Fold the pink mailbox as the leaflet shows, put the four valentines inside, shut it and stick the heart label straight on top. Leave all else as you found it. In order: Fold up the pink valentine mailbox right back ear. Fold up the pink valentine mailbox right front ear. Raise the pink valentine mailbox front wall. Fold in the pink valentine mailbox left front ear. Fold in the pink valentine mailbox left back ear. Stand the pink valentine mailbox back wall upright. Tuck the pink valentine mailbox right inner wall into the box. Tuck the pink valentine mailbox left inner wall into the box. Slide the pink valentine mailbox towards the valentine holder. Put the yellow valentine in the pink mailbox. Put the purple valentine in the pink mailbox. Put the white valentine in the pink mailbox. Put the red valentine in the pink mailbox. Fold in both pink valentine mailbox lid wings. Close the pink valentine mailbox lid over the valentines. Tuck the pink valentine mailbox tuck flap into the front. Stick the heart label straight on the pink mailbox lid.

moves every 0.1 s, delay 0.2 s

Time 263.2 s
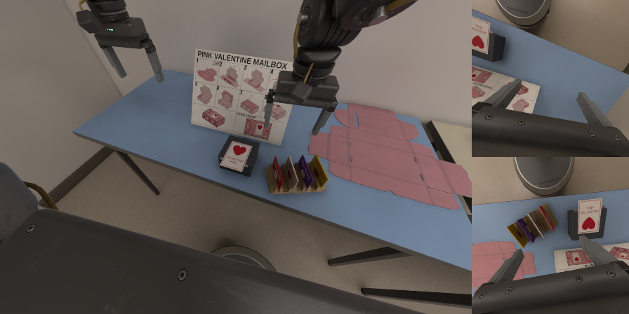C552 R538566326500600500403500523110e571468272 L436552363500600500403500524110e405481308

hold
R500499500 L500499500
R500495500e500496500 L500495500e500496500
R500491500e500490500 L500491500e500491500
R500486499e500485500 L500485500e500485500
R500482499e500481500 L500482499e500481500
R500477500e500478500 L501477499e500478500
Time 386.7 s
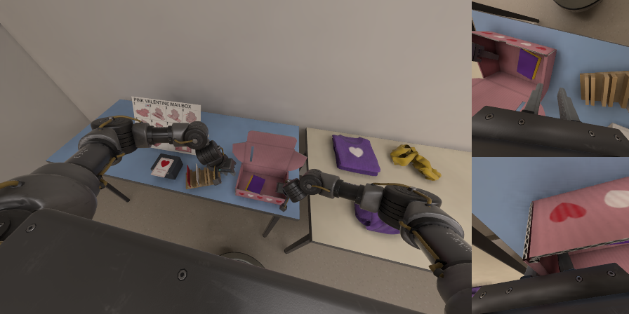C552 R566686343511588546403500523024e613598285 L494658349531594517406527523030e414581335

L441502514495483511500
L442501513496483511500
L443502513496483512500
L448503512496485511500e490488499
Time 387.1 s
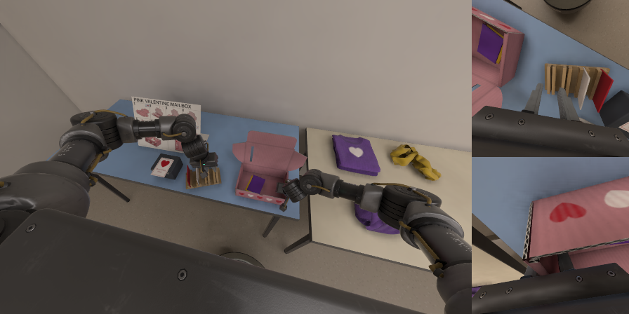C552 R566686343511588546403500523024e613598286 L470659355513598516401513499030e405575334

L465506508497490507500e495489501
L485508503e500493502
L497506501
hold
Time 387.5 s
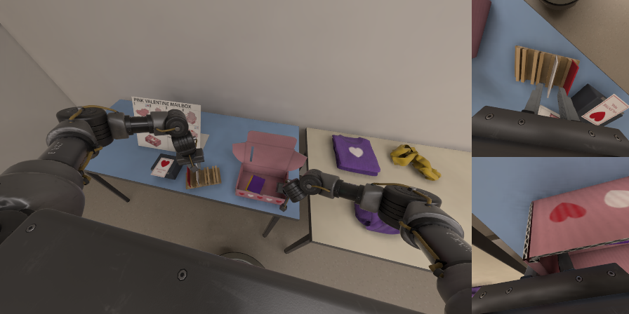C552 R567686343511588546403500523024e613598286 L453661359498599512402501482030e401571333

hold
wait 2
L500512500
L499524501
L499532501
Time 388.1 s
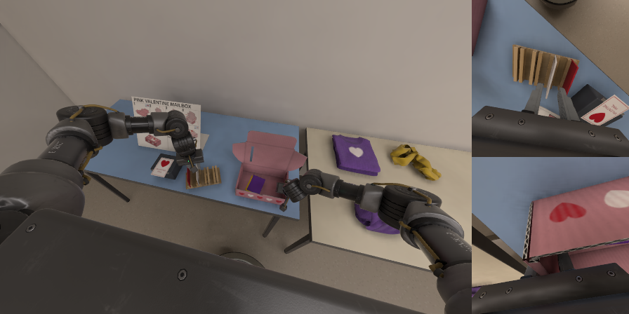C552 R566686343511588546403500523024e613598286 L452661359498599512402500482030e401570334

L500529501
L500519500
hold
hold
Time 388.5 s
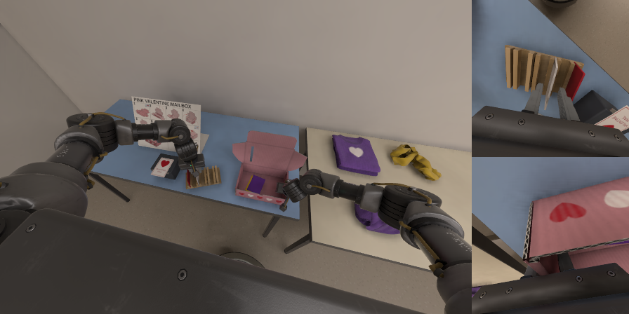C552 R566686343511588546403500523024e613598285 L452672360498599512402500482030e403577332

L500500500500500500470
hold
hold
hold
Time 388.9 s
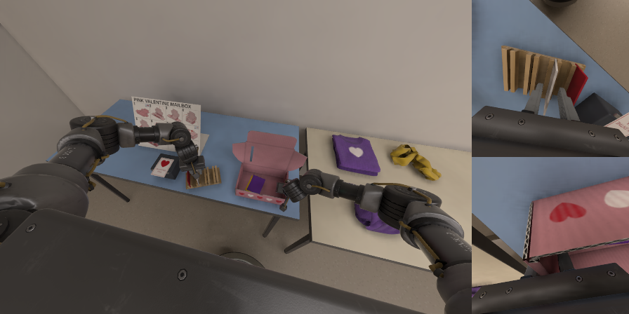C552 R566686343511588546403500523024e613598286 L452674360498599512402500482030e403578332

hold
hold
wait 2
L500485500
L500469500
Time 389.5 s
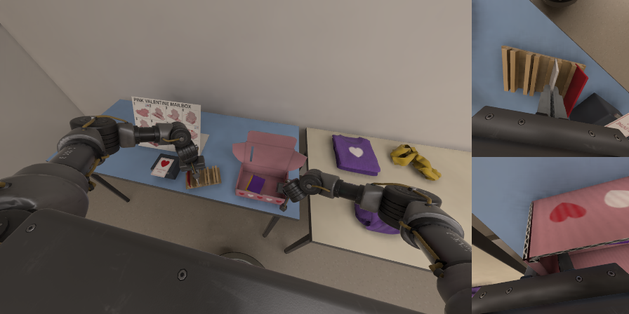C552 R566686343511588546403500523024e613598286 L452674360498599512402500482003e403578332

L500453500
L503449499500501500500e496465508
L515455497501504498500e502464510
L530469494501508495500e509477509
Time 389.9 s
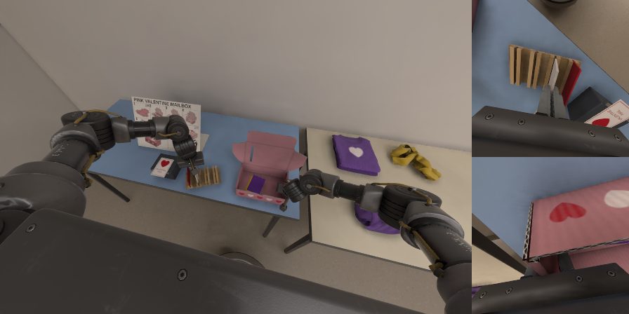C552 R566686343511588546403500523024e613598286 L452664360498599512402501482003e400572333

L546485491502512492500e516493508
L556495490503515491500
L561499488504516489500
L562499487504517489500e521519504
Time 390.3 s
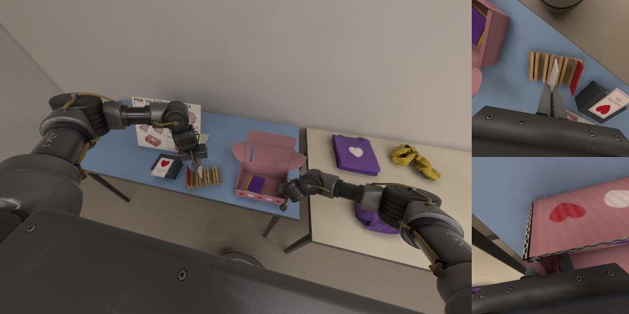C552 R566686343511588546403500523024e613598286 L462650358505599514401507491003e403563336

L561500487505516489500e521520503
L562500487505517489500e524517504
L561500487504516489500e524513504
L561501487504517489500
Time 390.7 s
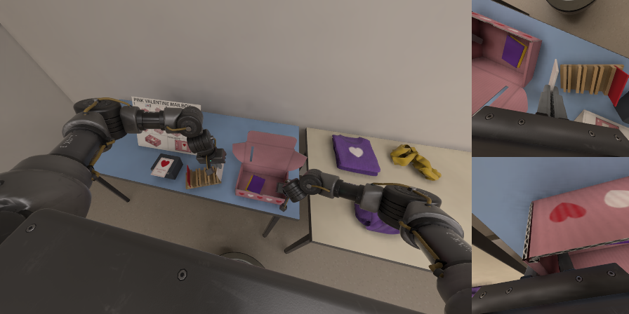C552 R566686343511588546403500523024e613598286 L487650353523596516403521515003e412569339

L561502487504516488500
L560505487504516489500
L552514491504513491500
L543525495503510493500e525523495
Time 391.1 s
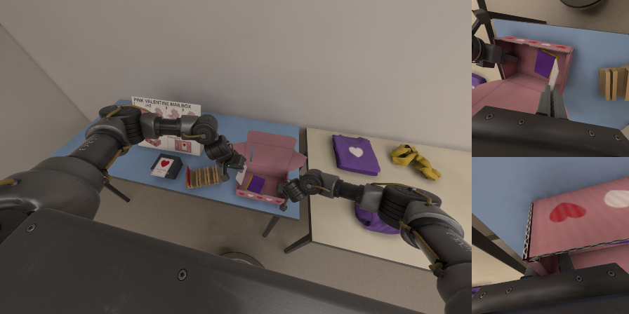C552 R566686343511588546403500523024e613598286 L511650347541590514413533537003e423575340

L529539501e521525492
L519548505501502498500
L508543505
L502530503
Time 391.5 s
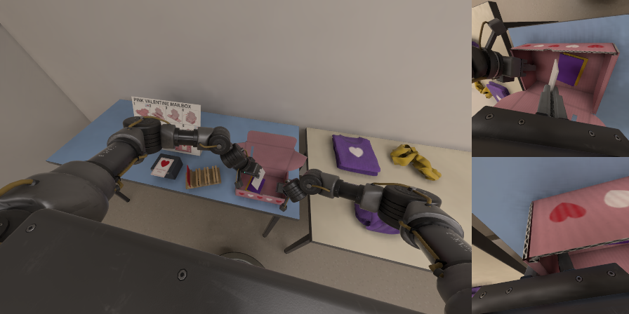C552 R566686343511588546403500523024e613598286 L529659345551585511423539551003e433584338

L499515501
L499506500
hold
hold
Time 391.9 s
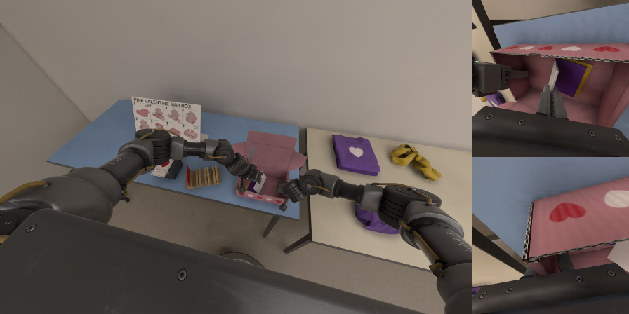C552 R566686343511588546403500523024e613598285 L532672346552585511424540551003e437592334

hold
L499499500500500500527
hold
L499498500
L498496500
L493487500
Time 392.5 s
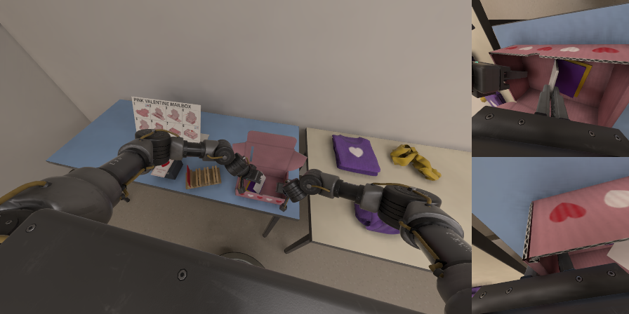C552 R566686343511588546403500523024e613598286 L531672346551585511424540551013e437592334

L487477498
L481467493e477479508
L475465489499499500500
L463474493498495504500
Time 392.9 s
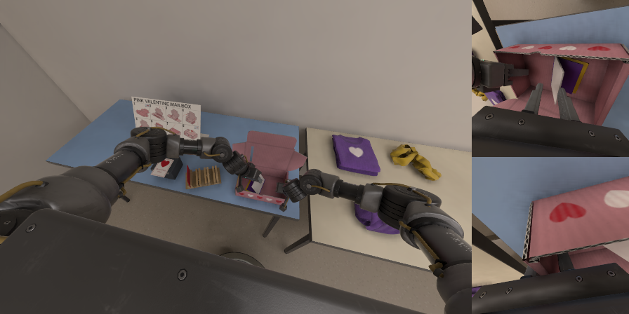C552 R566686343511588546403500523024e613598286 L529668346551585511424539551030e433590335

L450487502497490507500
L443497509496486509500e469484499
L441502511496485510500e470484498
L441503511496485510500e472485497
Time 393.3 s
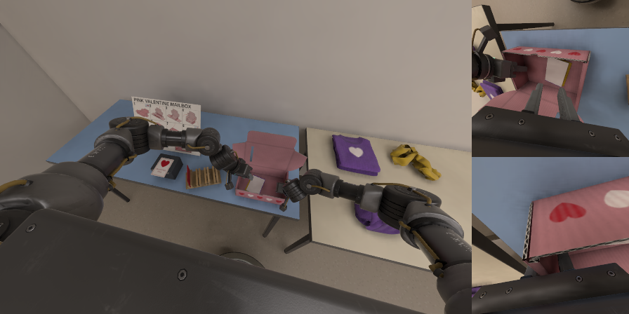C552 R566686343511588546403500523024e613598286 L515657344547587513419537545030e421582337

L441502511496486510500e472487495
L441503511496486510500e473486495
L441502511496485510500
L441502511496485510500
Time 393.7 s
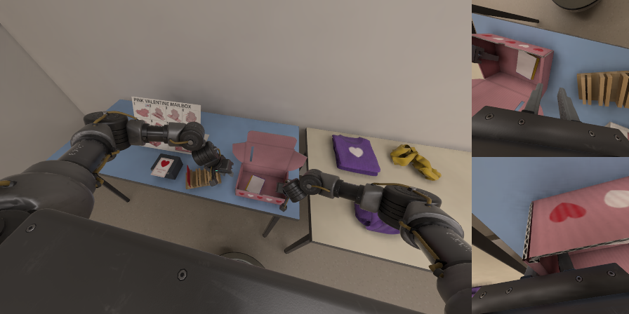C552 R566686343511588546403500523024e613598286 L491658348532593516407527525030e409576336

L441502511496486510500
L441502511496486510500
L441502510496485510500
L443502510496485510500e482489493
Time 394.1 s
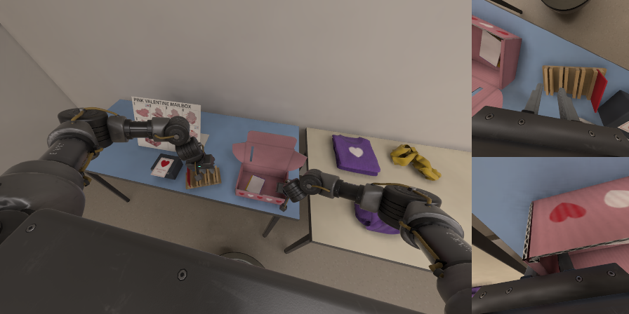C552 R566686343511588546403500523024e613598286 L468658353516597516401516505030e399571333

L448503509497487509500e486491494
L466506506498492506500e492496496
L485508502
L498506500
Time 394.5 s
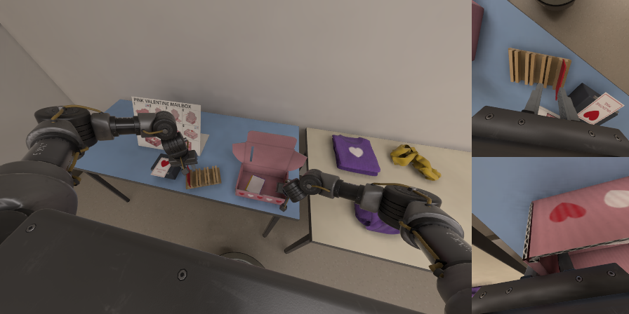C552 R566686343511588546403500523024e613598286 L445659357501599513401503485030e392568329

hold
hold
L500500500
hold
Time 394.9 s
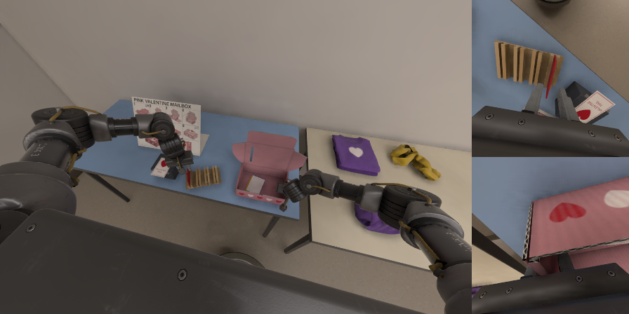C552 R566687343511588546403500523024e613598285 L441662357498599512402500482030e391568329

hold
L500512501
L500524501500501500500
L500532500
L500529501
L500519500
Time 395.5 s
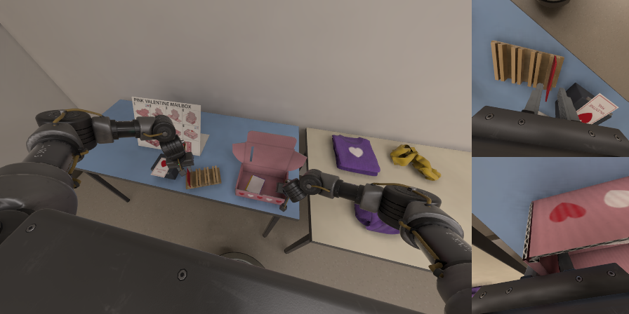C552 R566687343511588546403500523024e613598286 L441666358498599512402500482030e392571329

hold
hold
L500500500500500500470
L500500500
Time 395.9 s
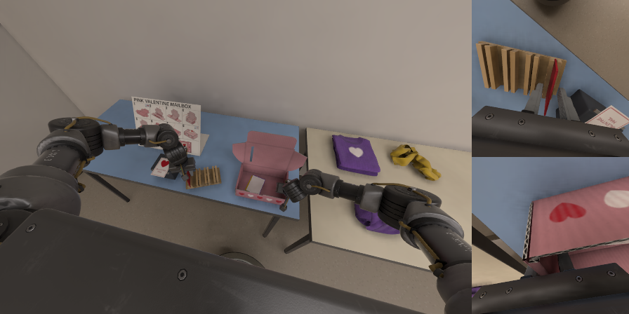C552 R566687343511588546403500523024e613598285 L441674358498599512401500483030e393576328

hold
hold
hold
hold
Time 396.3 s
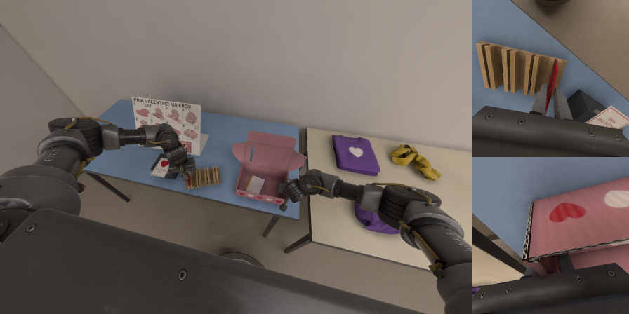C552 R566687343511588546403500523024e613598285 L441674358498599512401500483008e393576328

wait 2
L500486500
L500470500
L500454501e493473504
L502449500500501500500e493470504
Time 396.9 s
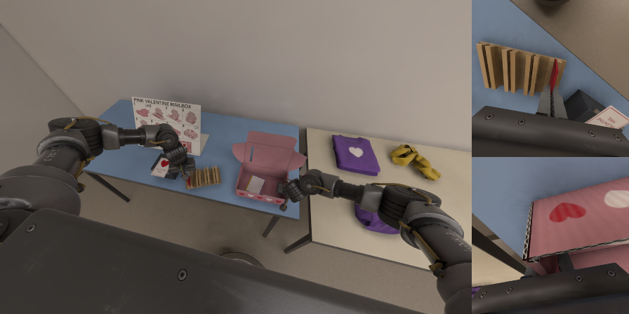C552 R566687343511588546403500523024e613598285 L441673357498599512401500483003e393575328

L514455498501503498500e498476505
L528468496501506496500e506486507
L544484494502510494500e515497510
L555494492503513492500e521505511
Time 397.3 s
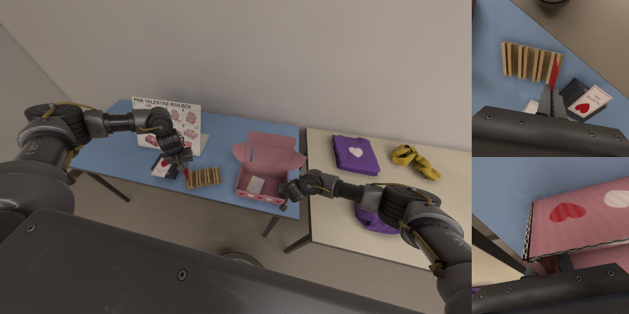C552 R566687343511588546403500523024e613598286 L443654357500599513401502485003e390565329

L561500491503514491500e524511511
L561500491503514490500e525511510
L561500491503514490500e526510510
L561499490504514490500
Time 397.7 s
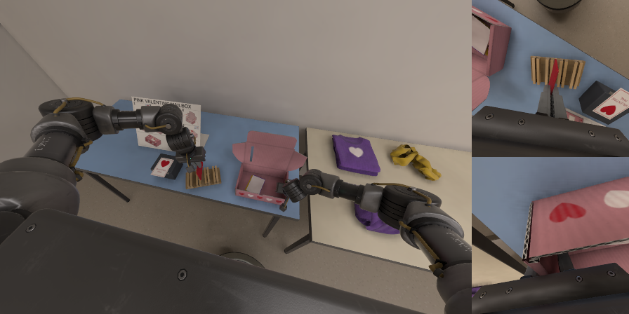C552 R566686343511588546403500523024e613598286 L463650354511598516401511501003e398565333

L560499490504514490500
L561499490504514490500
L561500490504514491500
L561500491504514491500e532514505
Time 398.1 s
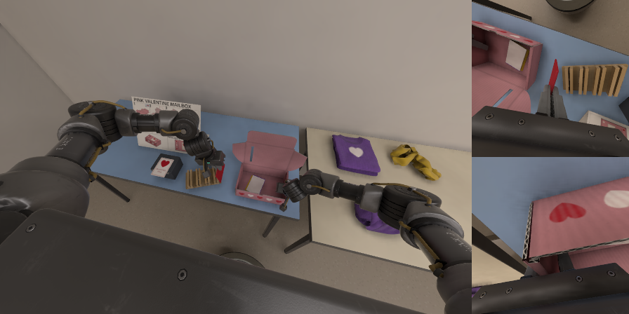C552 R566686343511588546403500523024e613598286 L487650351527595516405524520003e409570337

L560502490503514490500e531514503
L559505490503513490500e531516501
L552514492503511492500e529521498
L543525496503509494500e527524495
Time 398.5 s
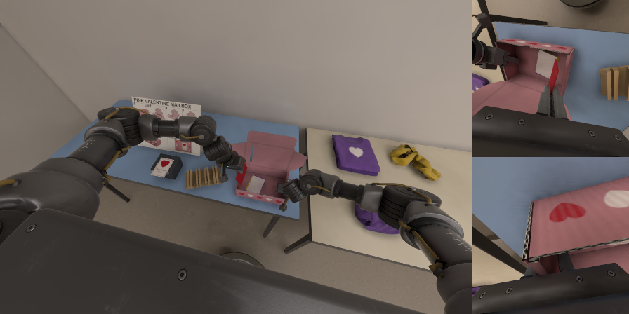C552 R566687343511588546403500523024e613598286 L511650347542590514415534540003e422576339

L530539502e523527492
L519546506e519528489
L508542506500500499500e512524490
L502529503
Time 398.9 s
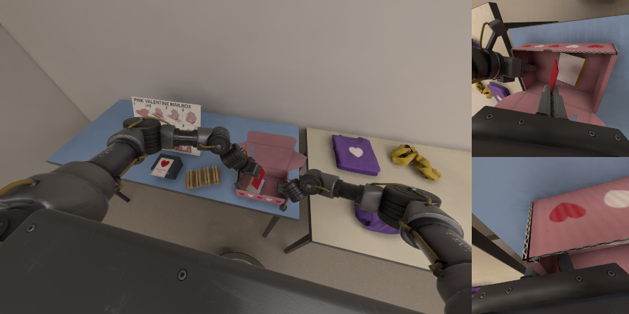C552 R566686343511588546403500523024e613598286 L529659345551585511424539551003e433585338

L499515501
hold
L499501500
hold
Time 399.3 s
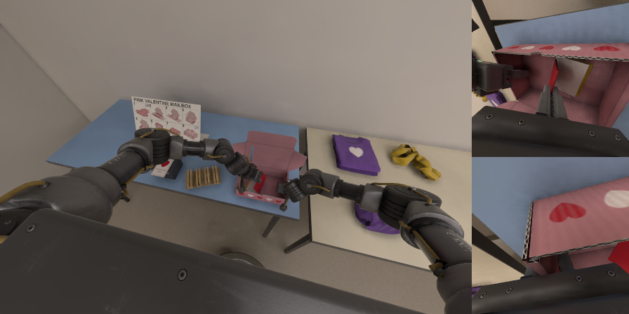C552 R566686343511588546403500523024e613598285 L532671346552585511424540551003e437592334

hold
R500498503502500500506 L499499500500500501527
R500494505503501499500
R501487504503501499500 L499498500500500500500
R500481502 L498496500
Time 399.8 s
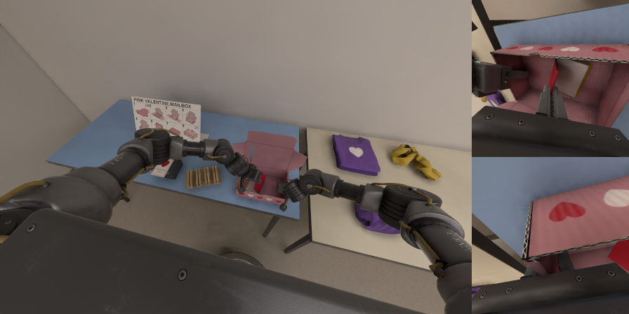C552 R566686344511588547403500523025e613598286 L531671346551585511424540551003e437592334

R501478500 L493487499
R500476498e506490503 L487477498
R500469487e509489501 L479467494
R500460477501499500522e511489499 L473462490501500500522
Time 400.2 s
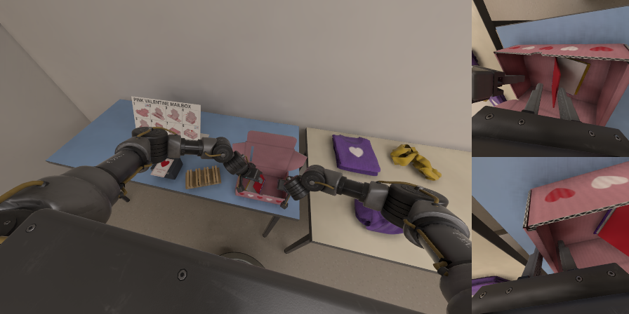C552 R566679344512587549403500524030e615596286 L530668346552585511424540551030e435590335

R502461476504496501500e518489493 L468467493506504498500
R505467482506492501500e527488487 L465477501511508495500
R508475488507487502500 L461484508514510493500
R508480492507484504500 L460487511515511493500
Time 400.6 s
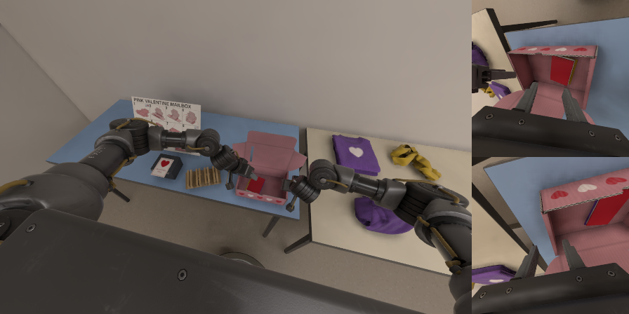C552 R567664337509585552402498520052e620592285 L519655344554583514426538555052e423583337

R510482494508482504500 L460488514515511493500
R510482495509482504500 L464487516515511493487
R510482497509482504500 L471487523515511492500e461492480
R510482501509482505487 L479486531516511492500
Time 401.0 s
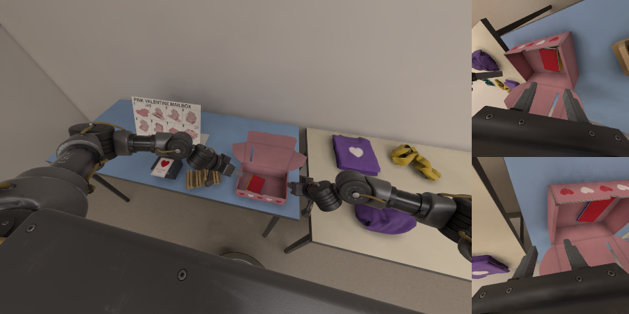C552 R570656333494579561400493498052e635587272 L503650348564574521439532573052e401581329

R512483506509482505500 L488486541516510493500
R514484510510482505500 L495485547515510493500
R516484519510482505500 L499484551515511493500
R517485526509482504500 L500485548515510493500
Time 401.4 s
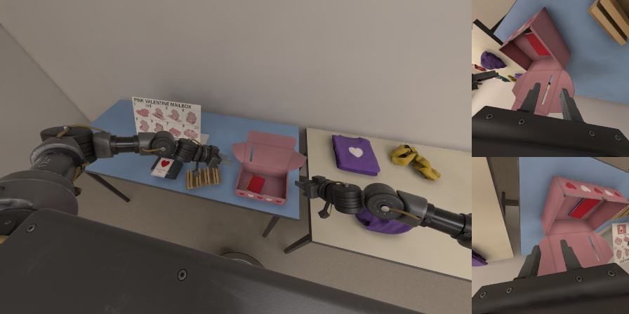C552 R575649334473571566404489473039e647583257 L496644362574562525454520586039e389579324

R518486532509482504500 L500490531510506496500
R518487535509482504500e500491509 L499496513504502498500
R518488535509483505500e497492515
R517488532508484504500e494494519
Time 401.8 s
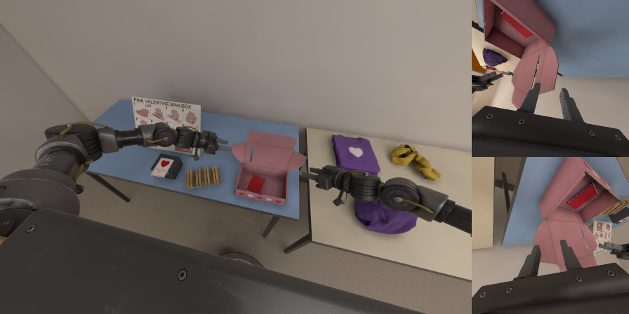C552 R582643344453560565415489449039e650578253 L495639377582552526465508593039e391579325

R511492520505489503500
hold
hold
R499499499
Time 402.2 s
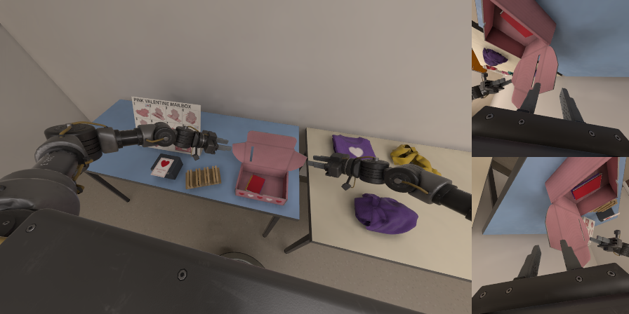C552 R587639355439552560427491433039e648576259 L495639377582552526465509593039e391579325

hold
hold
hold
R499499499
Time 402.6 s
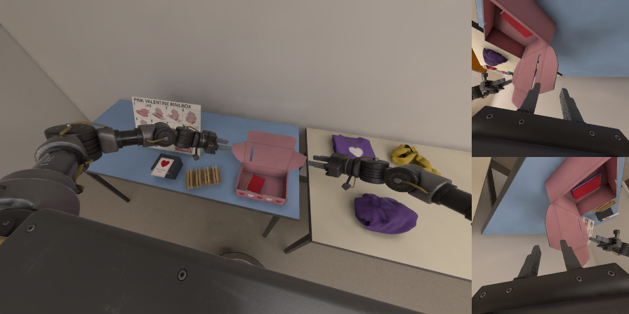C552 R587639355439552560426491433039e648576259 L495639377582552526465509593039e391579325

R499498498
R499499498
hold
hold
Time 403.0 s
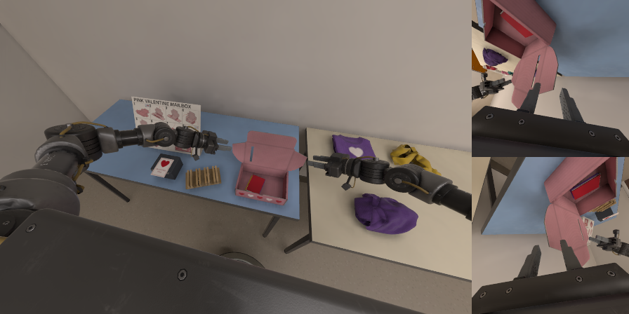C552 R587639355439552560426491433039e649576259 L495639377582552526465509593039e391579325

hold
R492507508 L511507504e512502507
R484513515 L522514507
R478518520 L530518509
R481518520500500500488 L527518508500500500488
